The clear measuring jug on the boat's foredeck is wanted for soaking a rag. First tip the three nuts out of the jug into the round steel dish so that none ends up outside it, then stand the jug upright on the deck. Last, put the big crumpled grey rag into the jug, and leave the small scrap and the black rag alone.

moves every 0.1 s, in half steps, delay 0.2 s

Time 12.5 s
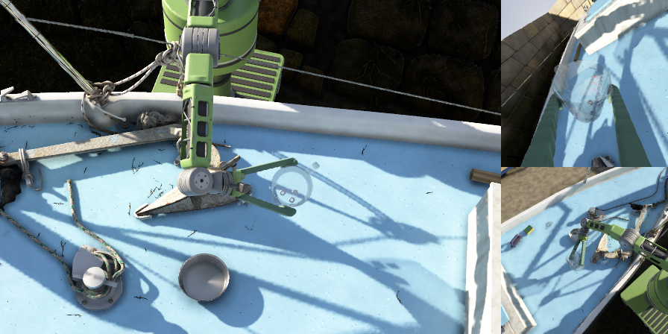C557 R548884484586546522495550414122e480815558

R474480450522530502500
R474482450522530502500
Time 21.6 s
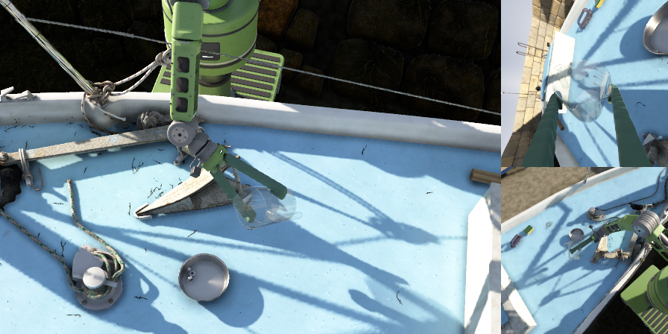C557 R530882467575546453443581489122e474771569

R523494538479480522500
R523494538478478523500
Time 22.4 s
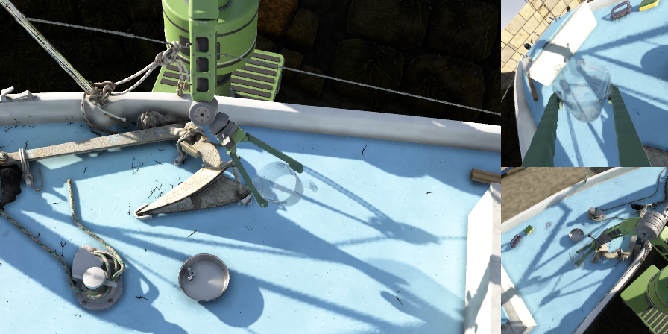C557 R542883485571557458431544443122e482758576

R524548546475478518500
R524548546475478518500
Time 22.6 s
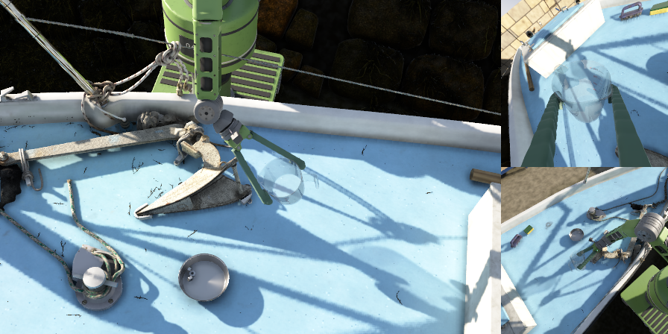C557 R544886489571558459433536436122e484758576

R524548543477480518500
R522550539479480516500
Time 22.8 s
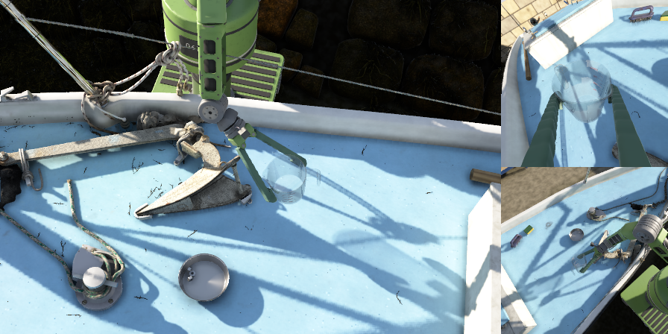C557 R547893495570559459437522425122e486759576

R517554533481484513500
R512554523487488510500
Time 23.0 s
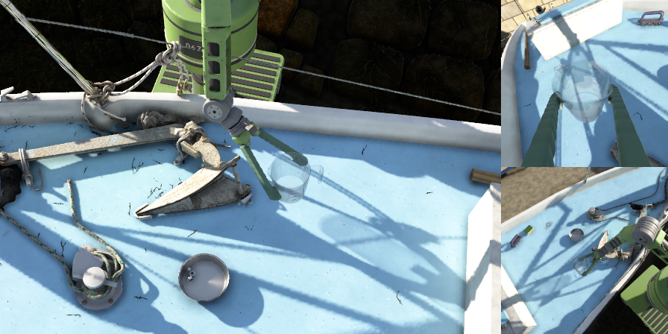C557 R550899500569560459442511419122e489761575

R507548514493492505500
R502536507
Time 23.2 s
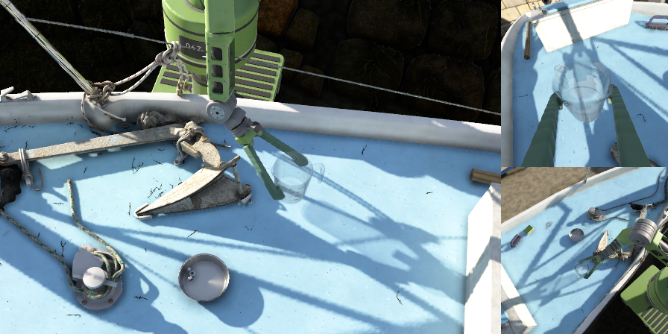C557 R551903502568560459446505416122e491764573

R499522502499500502500
R500512500499500502518
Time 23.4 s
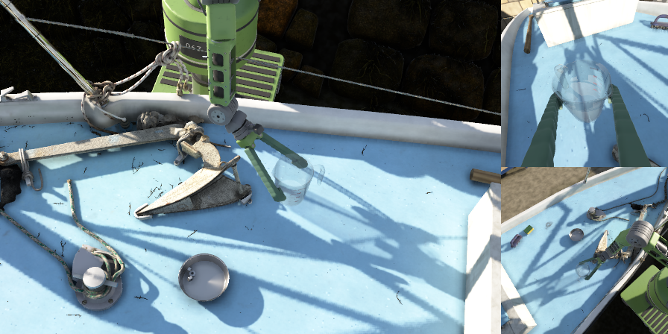C557 R552910504569560459449501414122e492768571

hold
R500502500
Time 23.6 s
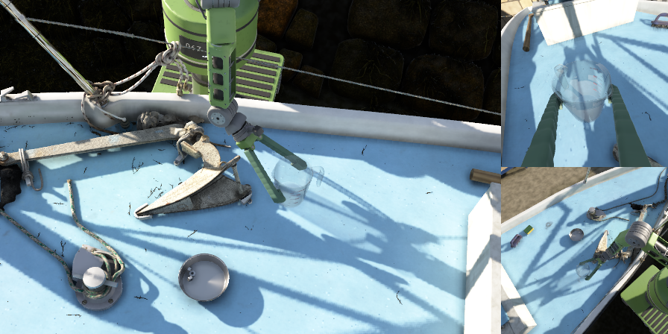C557 R552912504568560459448500414122e492771570

hold
hold
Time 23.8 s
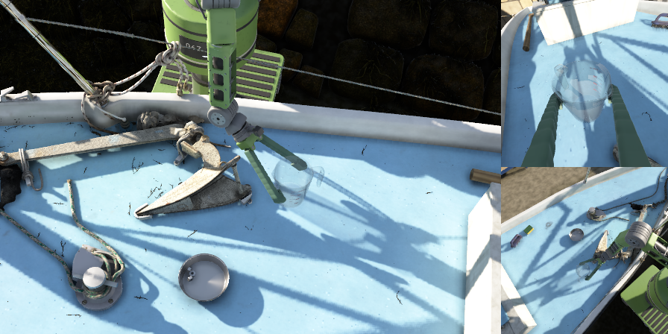C557 R552912504569560459449500414122e492771569

hold
hold
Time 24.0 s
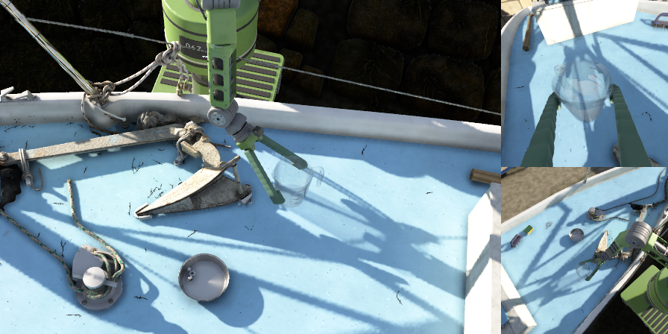C557 R552912504568560459449500414131e492771569

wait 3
R496494502
R493484505500500503500
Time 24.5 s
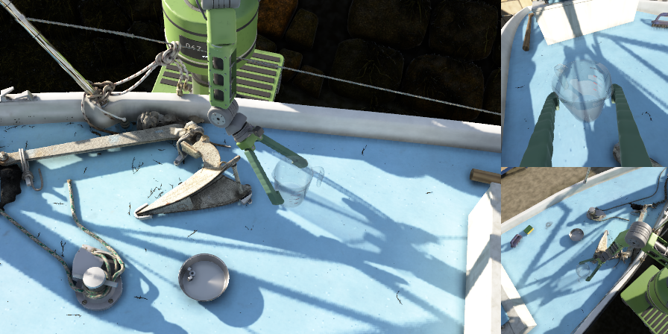C557 R552912504568560459449500414140e492771569

R488466508503500505500
R483452512505500509500
